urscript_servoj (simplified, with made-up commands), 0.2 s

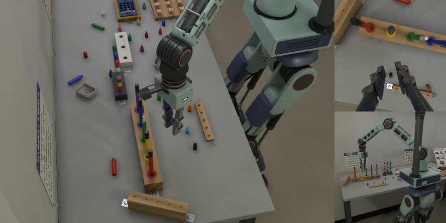R joints -42 46 -6 79 5 55 11, 491 367 949, 1 0 -100, 42 -91 0, 25. Torso joints 398. Base. Camera 696 1126 1921, -16 -63 -76, -97 24 0
servoj([-0.7340, 0.7975, -0.0963, 1.3822, 0.0819, 0.9604, 0.1892])
rq_move(209)
set_torso([0.398])
set_base([0.000, 0.000, 0.0000])

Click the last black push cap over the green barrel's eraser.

servoj([-0.7647, 0.7748, -0.0895, 1.5350, 0.0839, 0.8422, 0.2135])
set_base([0.000, 0.000, -0.0001])
